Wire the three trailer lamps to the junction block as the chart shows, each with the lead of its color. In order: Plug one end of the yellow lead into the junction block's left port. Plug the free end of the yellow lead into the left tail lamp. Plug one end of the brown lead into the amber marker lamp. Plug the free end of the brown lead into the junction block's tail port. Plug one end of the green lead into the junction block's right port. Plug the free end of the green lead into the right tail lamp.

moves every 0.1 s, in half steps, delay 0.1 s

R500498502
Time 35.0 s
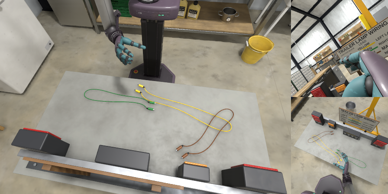C561 R486622374587508451457463418096t515488623i521606624m504606625r487607622l472604602e443547438

B502502500
B507508500
B514517500
B521527500
B527535501
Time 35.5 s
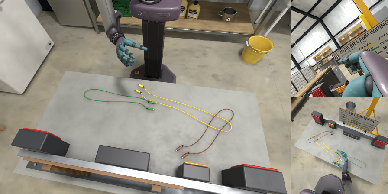C561 R489622370587508451457463418096t515488623i521606624m504606625r487607622l472604602e445547435

B532541501
B537546501
B540550500
B542553500
B543554501
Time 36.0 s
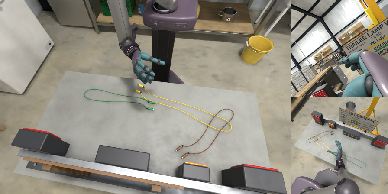C561 R508622347587508451457463418096t515488623i521606624m504606625r487607622l472604602e463547414

B543554501
B542552501
B540549501
B536545501
B531539500
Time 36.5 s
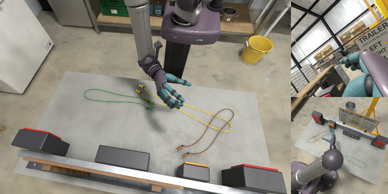C561 R532622320587508452458463417096t515488623i521606624m504606625r487607622l472604602e486547386

B525532500
B519524500
B513515500
B506507500
hold
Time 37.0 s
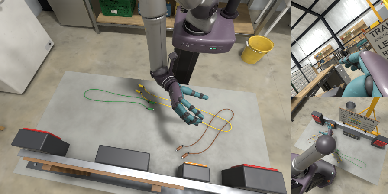C561 R543622306587508452458463417096t515488623i521606624m504606625r487607622l472604602e499547372

hold
R500500502
hold
hold
hold
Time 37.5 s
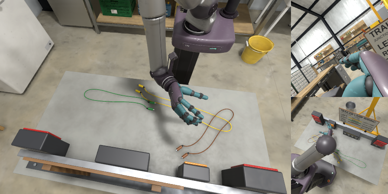C561 R542622307587508452458463417096t515488623i521606624m504606625r487607622l472604602e499547371

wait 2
Ri499500500m500495500r500499500
Ri497500500m500471496r500482501l500495503
Ri495500500m501446477r501452490l503467506
Ri495500500m502446460r502437461l507440489
Rm502467455r502454449l507441460
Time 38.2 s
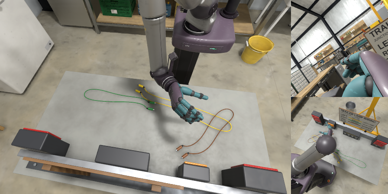C561 R543622307587508452458463417082t515488623i517605624m505564614r488573619l474585609e499547371

Rm501489470r502480458l502468454
Rr501497482l501494468
Rl501501491
Rr500501496l501501496
Rr500501496
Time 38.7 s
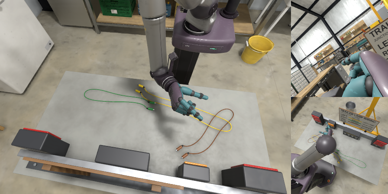C561 R543622307587508452458463417072t515488623i515605624m506544575r490539570l479539562e499547371

Rr500500498l500500498
Rr500500499l500500499
Rr500500499
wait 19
R485500495505508495500t500509502i500485502
R467502486510518490500t500512501i500483498
R440504475519532482500t500511501i500485496
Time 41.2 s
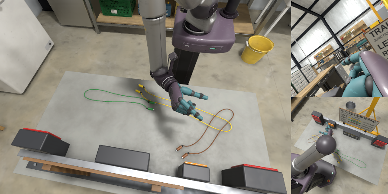C561 R542622306587508451457463418069t515489623i515602624m506544575r490540566l479539560e499547371

R420504465524544479500t500510498i500488485
R400508459532556475500t500510493i501488485
R389510455536562476500t500512486i501489488
R385516456541568480500t500511484i501490495
R385520458542570483500t501511488i501491499
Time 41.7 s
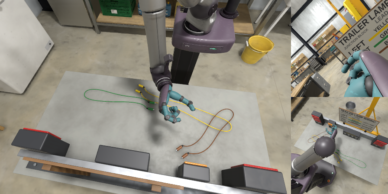C561 R525624298570507429430485430036t516509618i516577609m506544575r490540566l479539560e500543375

R395526464544574487500t501512494i500495500
R409530473545574493500t501510498i500496500
R428538486548574496500t500503499
R447544500549574500500
R469550518549574502500t500499500
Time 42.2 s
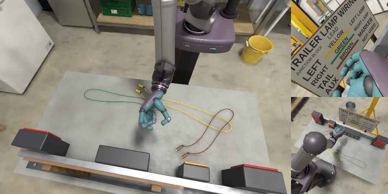C561 R503630290530527409404507471016t517524606i517568608m506544575r490540566l479539560e510535374

R484556534547574503500t501503500i500499500
R497562556547574503500t501504500
R501564575546574503500t500501499i500498499m500500499
R501566598543576502500t500504499i501494498m500500497r500500498l500500498
R498566611538576498500t500501500i500498499m500500499r500500499l501500500
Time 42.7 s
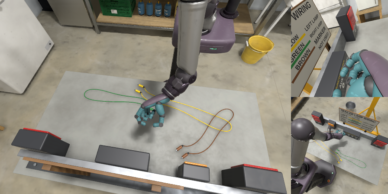C561 R496643297484556419403507524014t517526606i517567608m506544575r490540566l479539560e527532363

R493566620532576498500t501504499i501496498m500500499r500500498l500500499
R490562622528576496500t500500501i499503501m500500502r500500501l500500501
R486560625522576496500
R486556625517578493500
R484556626511578492500
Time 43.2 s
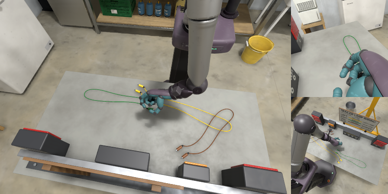C561 R493656321450571450428498570011t517528606i517566607m506543574r490540565l479539559e530539354

R486556623506580491500
R487556619504582491500
R490554610502582489500
R489554598500580488500e425544511
R490552584497578486500
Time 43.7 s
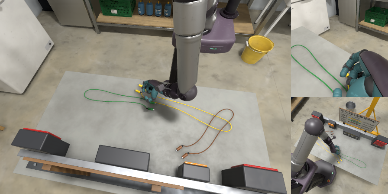C561 R490668347437576486476498597012t517528606i517567608m506543574r490540566l478539559e521548351

R489552566495574487500
R489548549496568489500
R491546535496558489500
R491540524496548491500
R491532518496536493500
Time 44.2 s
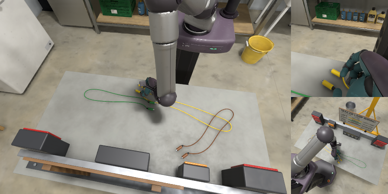C561 R488678361444582515526500597012t517528606i517567608m506543574r490540566l478539559e507556355

R493524514499526494500
hold
hold
hold
hold
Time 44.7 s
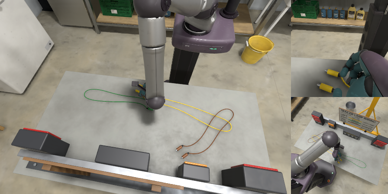C561 R487683363451584524543500590012t517528606i517567608m506543574r490540566l478539559e501561357

hold
hold
R501498504
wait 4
R492504502497502496500
R482512500495502493500
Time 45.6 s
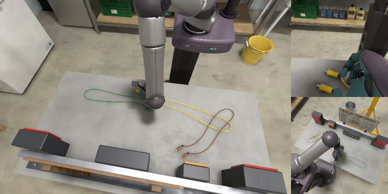C561 R487683364451584524543500590012t517528606i517567608m506543574r490540566l478539559e501561357

R469522500493502487500
R463530499491502485500
R465532501491502485500
R472532502494502489500
R482526504
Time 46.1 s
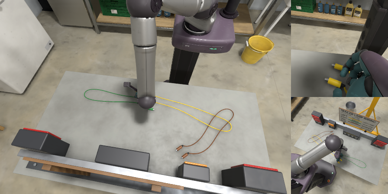C561 R481688363459589520544500590012t517528606i517567608m506543574r490540566l478539559e495563361

R491522504
R496518503
R501516504
R503516505i500500501
R503516505
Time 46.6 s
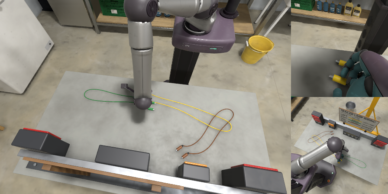C561 R480692364460590520545500589012t517528606i518565605m506543574r490540566l478539559e493567362

R503516505i499502504
R503516505i498504506
hold
Ri499502502
Ri500500501
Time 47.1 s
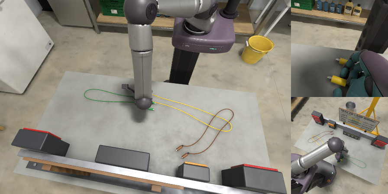C561 R480694365461590520545500589013t517528606i517567608m506543574r490540566l478539559e493569361

Ri500500501
Ri500500501
Ri500501500
Rt500505500i500495500
R501502506
R500502508
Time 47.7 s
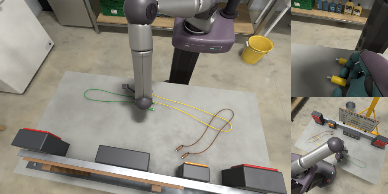C561 R480694365460590520545500589011t518529606i518565608m506543574r490540566l478539559e493569361

Ri501495500
Ri501495500
Rt500498500i501495500
R501502504i500495500
Rt500497500i500495500
